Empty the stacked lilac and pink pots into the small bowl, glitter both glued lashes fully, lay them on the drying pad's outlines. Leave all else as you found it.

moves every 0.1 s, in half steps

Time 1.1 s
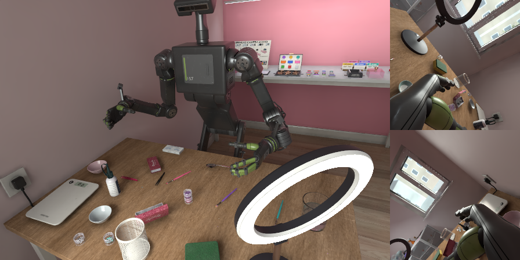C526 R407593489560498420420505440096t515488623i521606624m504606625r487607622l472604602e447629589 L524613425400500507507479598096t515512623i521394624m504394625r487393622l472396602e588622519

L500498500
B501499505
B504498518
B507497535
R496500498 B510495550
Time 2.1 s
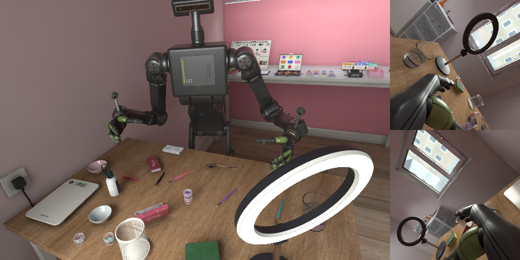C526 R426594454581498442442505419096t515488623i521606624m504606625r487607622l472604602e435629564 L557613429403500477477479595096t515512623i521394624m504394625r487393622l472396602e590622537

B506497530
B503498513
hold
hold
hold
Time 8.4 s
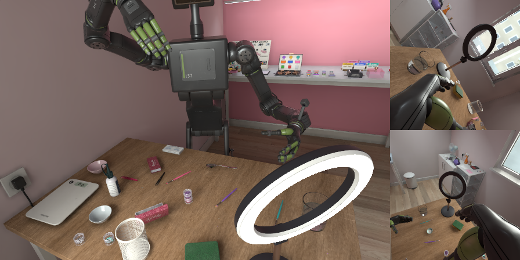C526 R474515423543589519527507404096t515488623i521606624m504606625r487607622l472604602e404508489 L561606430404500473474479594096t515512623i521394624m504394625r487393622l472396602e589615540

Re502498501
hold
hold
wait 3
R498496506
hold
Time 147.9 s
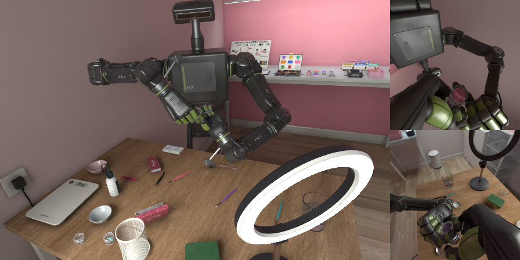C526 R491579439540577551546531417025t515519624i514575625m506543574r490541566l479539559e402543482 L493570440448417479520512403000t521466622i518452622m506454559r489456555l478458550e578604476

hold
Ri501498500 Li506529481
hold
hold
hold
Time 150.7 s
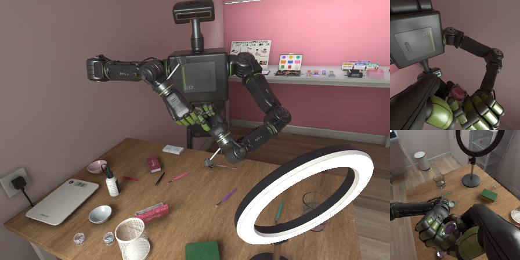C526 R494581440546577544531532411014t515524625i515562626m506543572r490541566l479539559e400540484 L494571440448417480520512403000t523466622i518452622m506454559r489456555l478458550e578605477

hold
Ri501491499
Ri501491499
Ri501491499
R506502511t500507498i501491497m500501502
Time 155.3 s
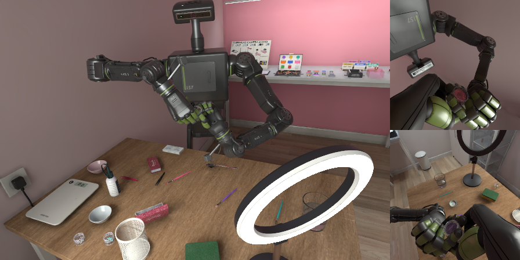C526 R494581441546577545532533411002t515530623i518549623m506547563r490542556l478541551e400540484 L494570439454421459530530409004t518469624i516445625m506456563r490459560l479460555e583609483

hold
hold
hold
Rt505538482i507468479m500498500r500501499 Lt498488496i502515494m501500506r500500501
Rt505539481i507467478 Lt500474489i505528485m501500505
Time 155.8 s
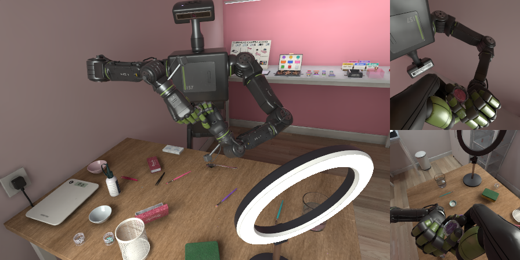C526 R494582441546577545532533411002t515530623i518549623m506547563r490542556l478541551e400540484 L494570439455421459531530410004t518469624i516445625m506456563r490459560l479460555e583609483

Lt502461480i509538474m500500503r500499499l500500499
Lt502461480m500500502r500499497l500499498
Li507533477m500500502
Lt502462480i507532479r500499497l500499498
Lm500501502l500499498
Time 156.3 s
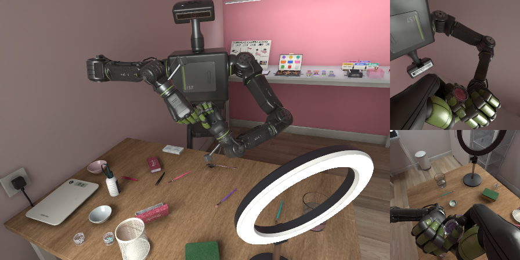C526 R494582441546577545532533411001t515531622i518549623m506546562r490543556l478541551e400540484 L494570439455421459531530410000t519467623i518450622m506454561r490458558l478459553e583609483

hold
hold
hold
hold
hold
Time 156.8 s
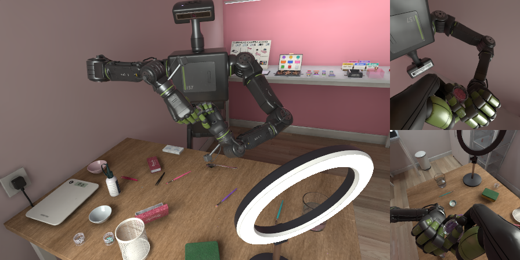C526 R494582441546577545532533411001t515531622i518549623m506546562r490543556l478541551e400540484 L494570439455421458531530410000t519467623i518450623m506454561r490457556l478458551e583609483

Rt505536484i507469480
Rt504529489i505475486m500499500l500501499
Rt502522493i503482491r500501499
R503498503t501515497i502488496
Rt501512498i501491497
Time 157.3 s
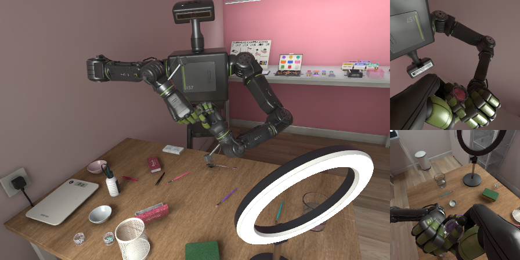C526 R494582441546577545532533411003t515530623i518551624m506546562r490543555l478542550e400540484 L494570439455421458531530410000t519467623i518450623m506454561r490457556l478458551e583609483

R505498504t501509499i501492498
Rt501508499i501492498
R505498504t501506499i501493498r500500501l501499501
Rt501506499i501493498m500500501 L498496499
Rt501505499i501494498m500499502r500499502l501499502
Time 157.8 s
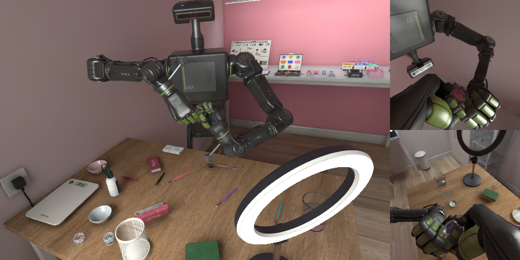C526 R495581441546577545532533411005t515529624i517553626m506545562r490543556l478542551e401540484 L494570439455421458531530410000t519467623i518451623m506454561r490457556l478458551e583609483

Rm500499503 L498496499
Rt500504499r500499502
Ri500495498m500500503l500499501
Rm500500504r500499502l500499502
Rt501505499i501494498
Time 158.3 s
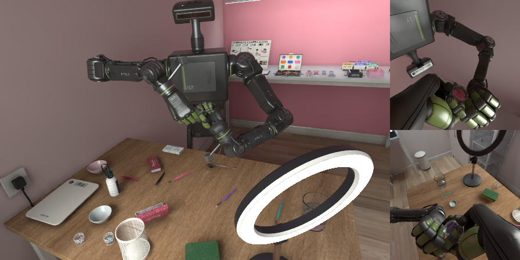C526 R495581441546577545532533411005t515528624i516553625m506544563r490542558l478541553e401540484 L494570439455421458531530410000t520467623i518451622m506454561r490457556l478458551e583609483

Rt501517496i503483493
Rt503531488i506470483
Rt505541480i509461473m500500502r500501499l501501499
Rm500500501r500501498l501501498
Ri508466476m500500501
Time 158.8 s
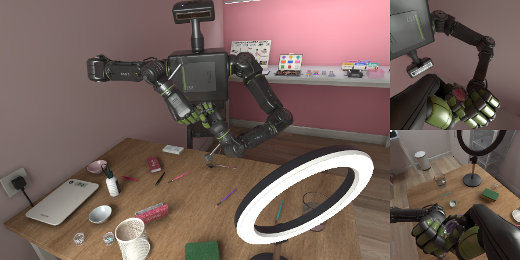C526 R495582441546577545532533411000t515531623i518548623m506545562r490542559l479541553e401540484 L494569439455421458531530410000t520467623i518451622m506454561r490457556l478458551e583609483

Ri507467477r500501498l500501498
Rr500501498
hold
hold
hold
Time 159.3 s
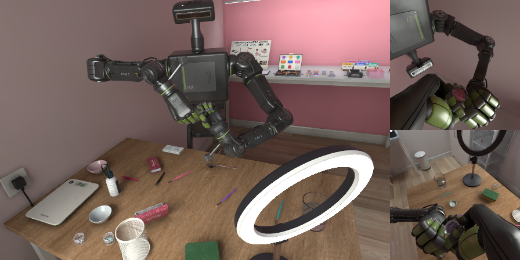C526 R495582441546577545532533411001t515531623i518548622m506546561r490543556l478542551e401540484 L494569439455421458531530410000t519467623i518451623m506454561r490457556l478458551e583609483

hold
hold
R502498505494506500500 L497496501504494500500
R502498505489512500500 L497496501508486501500
R502498505488514502500 L497496501510484502500
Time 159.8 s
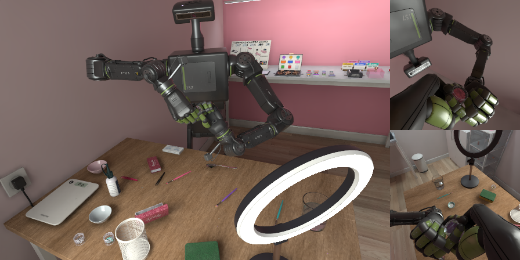C526 R495582441548578540528530409001t515531623i518548622m506547562r490543556l478542551e400539485 L494569439457422454535533412000t520467623i518451623m506454560r490457556l478458551e584610485

R503498503488516502500 L498498499511484500500
R503498503488516502500 L499498497512482498500
R503498503488516502500 L499498497512482498500
R503498503491512501500
hold
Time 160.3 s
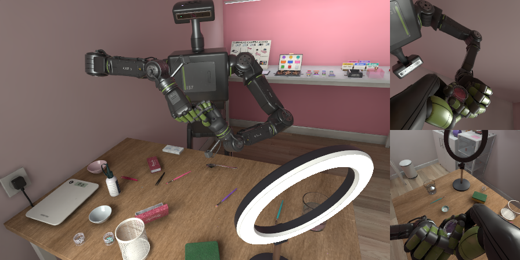C526 R495582440550581529517524404001t514530623i518547622m506547562r490543556l478542551e399535487 L495569438462426444545538419000t522466623i517451622m506455559r490457556l478458551e586613489

hold
L497500497504494502500
L498498499e500502500
L498498499
hold
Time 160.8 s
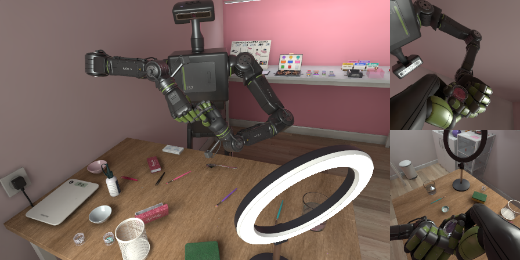C526 R495582440551581529517524404001t514530623i518547622m506547562r490543556l478542551e399535487 L495569438462426444545538419000t522466623i517451622m506455559r490457556l478458551e587613489

hold
hold
hold
R503498503491508501500e502482505 L496498498506490500500
R503498503488514502500 L497498497511484500500
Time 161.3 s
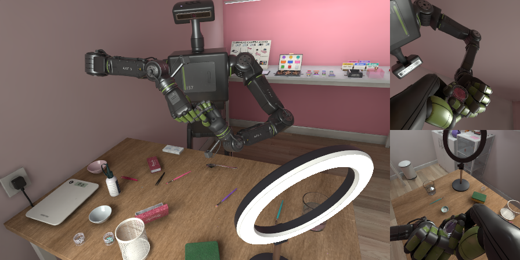C526 R495582440551581527515522404001t514530623i518547622m506547562r490543556l478542551e398534488 L495570438463427443547539420000t522466623i517451622m506455558r490457556l478458551e587613489

R503498503487518501500 L498496499513482499500
R503498503487516501500 L498498499513482499500
R503498503488512502500
hold
L497498497
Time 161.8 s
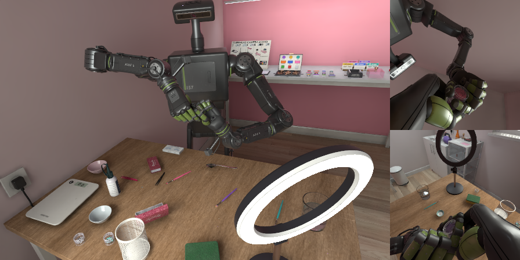C526 R495582440553583518507517402001t513530623i518547622m506546561r490543556l478542551e398531489 L495570438467430436553543426000t523467623i517452622m506455559r490457556l478458551e587615492

hold
hold
hold
hold
hold
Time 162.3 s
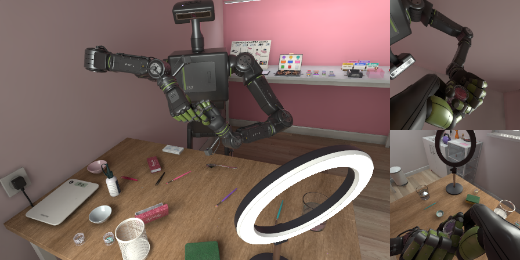C526 R495582440553583518506517402001t513530623i518547622m506546561r490543556l478542551e398531489 L495570438468431436553543427000t524467623i518452622m506454560r490457556l478458551e587615493

hold
hold
hold
hold
hold
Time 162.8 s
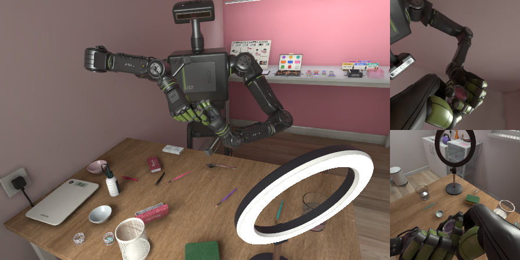C526 R494582440553583517506516402001t513530623i518547622m506546560r490543556l478542551e398531489 L495569438468431435553543427000t524467623i518452622m506454560r490457556l478458551e587616493

hold
R505498504500498500500 L496500498497502501500t497464483i506526483m500501503l500501500
R507498505504492502500 L497500501495508502500t496482494i502507496m500501507r500501502l501502502
R507498505504490502500 L497502501493512501500t493504501i498484503m500502510r500502507l501502506
R507496505504490500500 L498506504491512501500t492512501i497475503m500502513r500502508l501502507
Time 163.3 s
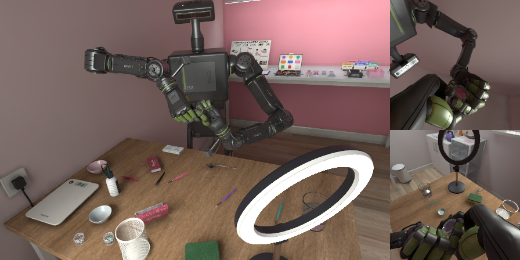C526 R494582440552582523511520403000t515531623i518546621m506546560r490543556l478542551e398533488 L495570438465428441548541422002t522468623i518448623m506455562r490458559l478460554e587614490

R507496505504490500500 L500506506491512501500t491513501i496475502m500502513r500501507
R506498507504492502500 L500504506491514501500t493512500i497480500m500500510r500501503
R506498507504494502500 L502502505491514501500t498504500i498487500m500499508r500500502l500500502
R504498506502494501500 L503500503491514501500t501500500m500499507r500500501
R505500504502496501500 L501498503488516497500t502498500i501502500
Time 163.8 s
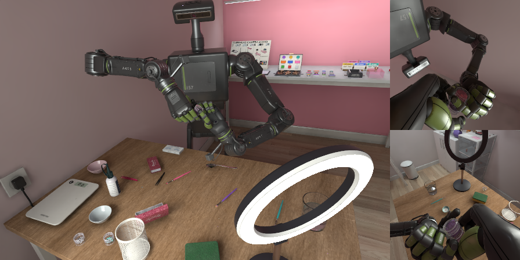C526 R495581440551581530518523405000t516531622i518546621m506546560r490543556l478542551e398535487 L496571439458423452536534413029t514481624i514419625m506457576r490460566l478461560e586611486

R503500503502496501500 L502498501487516495500i501507500m500499503
R502500505502496501500 L502498501488516493500i501508500
R502500505502496501500 L502496501488516493500
L502494501491510494500
hold
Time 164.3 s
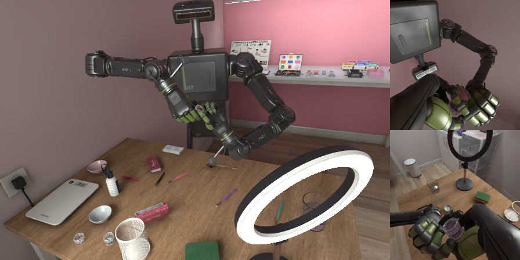C526 R495581441550580533521525406000t517531622i518546621m506546560r490543556l478542551e399536487 L496571440448421468525522406024t515480624i515426625m506456578r490460566l478461560e585606481

R501500503499500502500 Lm500500499
hold
Lm500500499
Lm500501498
hold
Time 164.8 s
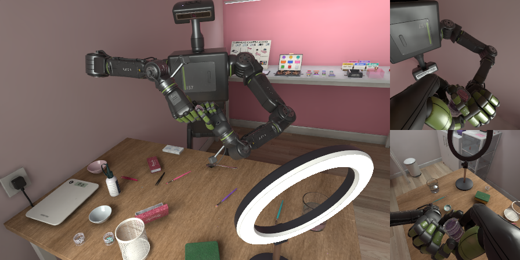C526 R495582441550580533521525406000t517531622i518546621m506546560r490543556l478542551e399536486 L496571440448421467525522406024t515480624i515427625m506456576r490460566l478461560e585606481

Lm500501498
R500498504
hold
Lm500501499
L501498503498502506500
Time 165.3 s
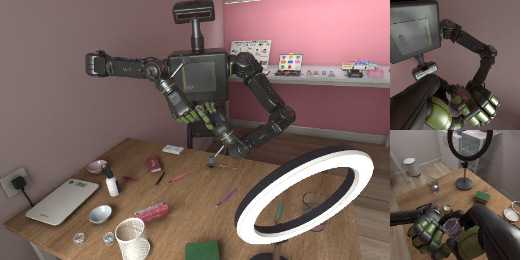C526 R495582441550580533521526406000t517531622i518546622m506545560r490543556l478542551e399536486 L496571440448421467525522406023t515480624i515427625m506456574r490460566l478461560e585606481

L502496501498504510500
L502494501498506510500
L503494503496504509500
L503494503497502507500m500501500
L501496503
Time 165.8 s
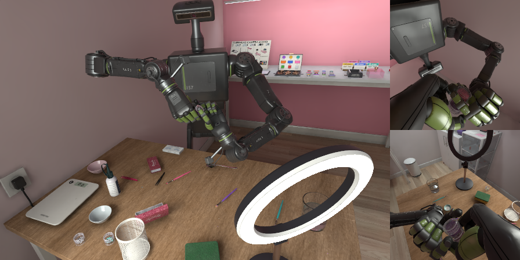C526 R495582441550580533521525406000t517531622i518546621m506545560r490543556l478542551e399536486 L497570440453416471520522405023t515480624i515427625m506457573r490460566l478461560e581607480

hold
hold
L499496502t500496500i500504500m500500501
L497496503499502497500m500499501
L497494501t500496500
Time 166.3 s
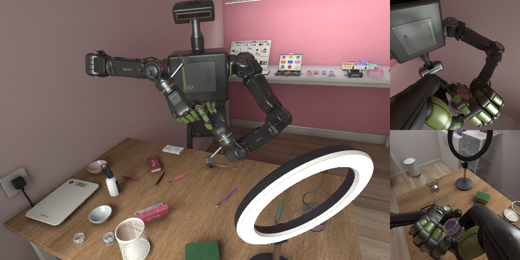C526 R495582441550580533521525406000t517531622i518546621m506545560r490543556l478542551e399536487 L497570440454416471520522405020t515478624i515428625m506457574r490460566l478461560e581607480

L497494501t500496500i500504500
L497492501
L496490500t500501500i500504500
L496490500t500502500i500504500
L496490500i500504500
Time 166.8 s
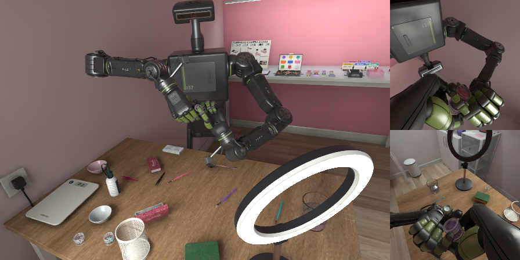C526 R495581441550580532521525406000t517531622i518546621m506545560r490543556l478542551e399536487 L497569440452417472520521404016t515476624i515434625m506457573r490460566l478461560e581607479

L496488500i500504500
L496490500i500504500
L496490500i500504500
L496490500i500504500
Li500504500
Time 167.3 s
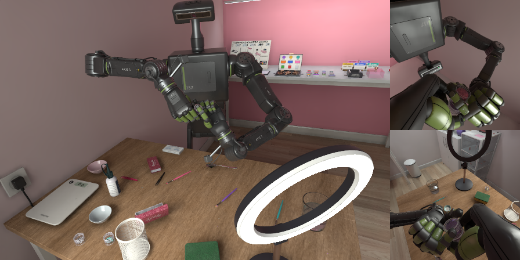C526 R495581440551580532521525405000t518531622i518546621m505545560r490543556l478542551e399536487 L496568440452417472520521404014t515477624i516440625m506457572r490460566l478461560e581606479

Li501504500
Li501505500
Li501505500
Li500505500
Lt500498500
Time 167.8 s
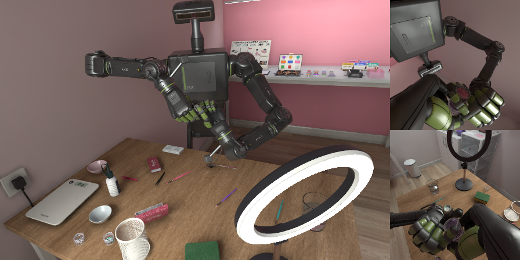C526 R495581440551580532521525405000t518531622i518546621m505545560r490543556l478542551e399536487 L496568440452417472520521404011t515477624i516445626m506457572r490460566l478461560e581606479

Lt501493499i501505498m500500502r500500499l501500499
Lt502479495i504519491m500500499r500500497l501500497
Lt504465486i507532480m500500497
Lt505458481i508535475m500500497r500500497l501500497
Lt506461482i508532478m500500497r500500497l501500497
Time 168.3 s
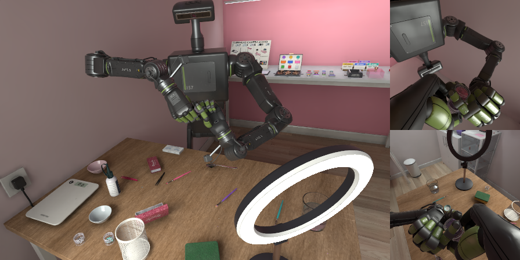C526 R495582441550580533521526406000t519532622i518546621m505545560r490543556l478542551e399536487 L496567440453417472520521404000t515468622i518453622m506455567r490460563l479461557e581606479

Lt506465484i507529480m500500498
Lm500500498r500500497l500500498
L497498503i506528481r500500497l500500498
hold
Lt506467485m500502499r500499497l500499498
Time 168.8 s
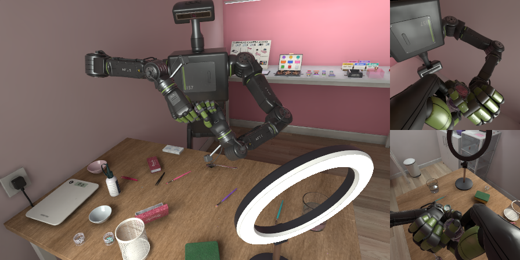C526 R495582441550580533521525406000t519532622i518546621m506545560r490543556l478542551e399536487 L496567439452417472520521404000t515467621i518453622m506453564r490460559l479461553e581606479

hold
hold
hold
Lm500501499r499499499l500499499
hold
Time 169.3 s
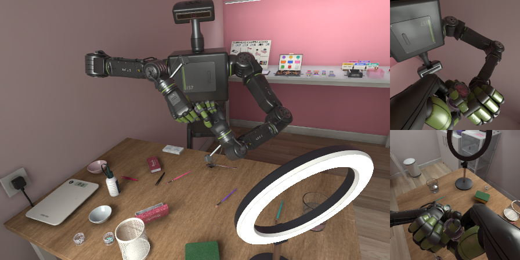C526 R495582441550580533521526406000t519532622i518546621m506545560r490543556l478542551e399536487 L496567439452417472520521404000t514466621i518453622m506454563r490459557l479459552e581606479

hold
Lr500498499
Lt509473488i505525485
Lt509480493i504519491l500499499
Lt509487497i502512496m500500499r500499499
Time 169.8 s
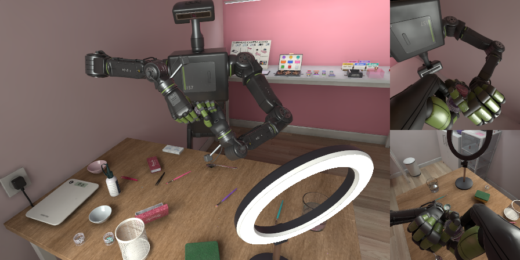C526 R495582441550580533521526406000t519532622i518546621m506545560r490543556l478542551e399536487 L496567440452417472520521404000t512462620i518454623m506454562r490457556l478458551e581606479

Lt508494500i501507498
Lt508497500i501505498
Lt507499501i501504499
Lt505500501i500503499m500501501
Lt504500501i500502499m500501502r500501501l501501501
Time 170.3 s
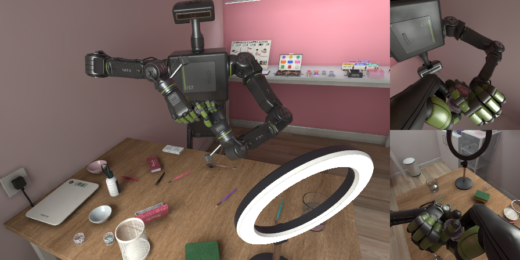C526 R495582441550580533521526406000t520532622i518546621m506545559r490543556l478542551e399536487 L496567440452417472520521404000t514468623i517450625m506455562r490456555l478458550e581606479

L495502502t503500500i500503499m500501503r500501502l501501502
L494504504i500501499m500501503r500501503l501501503
L494504504t503500500i500501500m500500503r500501503
Lm500500503r500501503l500501502
L494504504m500500503l500501502
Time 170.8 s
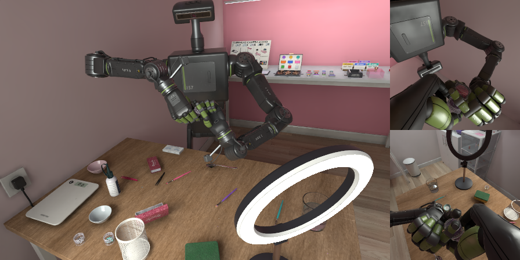C526 R494582441550580533521526406000t520532622i518546621m506545559r490543556l478542551e399536487 L496567440452417472520521404002t513469623i517449625m506456565r490458559l479459553e581606479

Lt504500500i500502499m500500503r500501502
Lm500500503
L495502502m500500503l501500501
Lr500500501
Lm500500503
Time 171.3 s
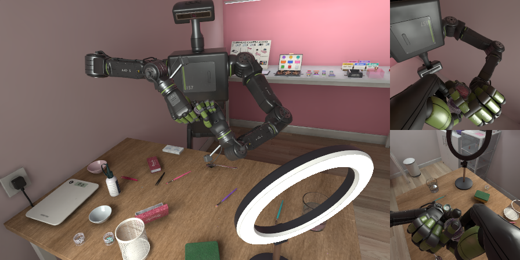C526 R494582441550580533521526406000t520532622i518546621m506545559r490543556l478542551e399536487 L496567440452417472520521404002t513470623i517449625m506456567r490459561l479460555e581606479

Ll500500501
Lt505496500i501506498m500500503
Lt506482495i504519491
Lt507468487i507532481m500500501r500500498l500500498
Lt508462481i508536475m500499499r500500497
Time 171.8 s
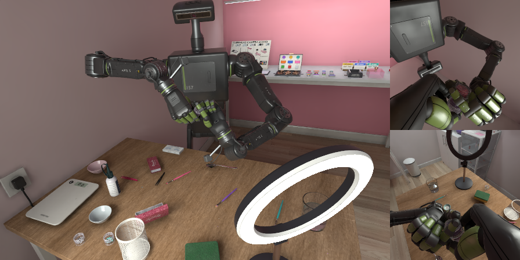C526 R494582441550580533521526406000t520532622i518546621m506545559r490543556l478542551e398536487 L496567440452417472520521404000t514464622i518454623m506456567r490459561l478460555e581606479

Lt508466482m500499498
Lt508468484i508534476m500500497r500499497l501499498
Li508535476m501500498l501499498
Lt507468483i508535475m501500498l500499498
Li508536474r499499498
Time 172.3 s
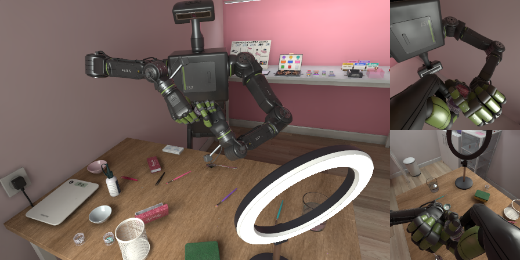C526 R494583441550580533521526406000t520532622i518546621m506545559r490543556l478542551e399536487 L496567440452417472520520404000t511460620i518454624m507455563r490458557l479459552e580606479

Lt508468483m500500499l500499499
Lt509469484
hold
Lt510481490i506526479
hold
